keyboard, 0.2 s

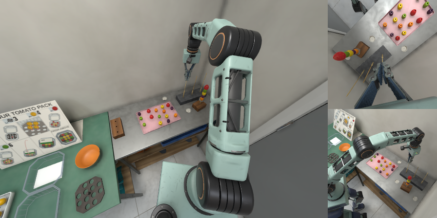R 163 475 645, 0 100 0, -100 0 5, 2. Camera 715, 0 79 61, 100 0 0

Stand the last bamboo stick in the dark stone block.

> f6 x2
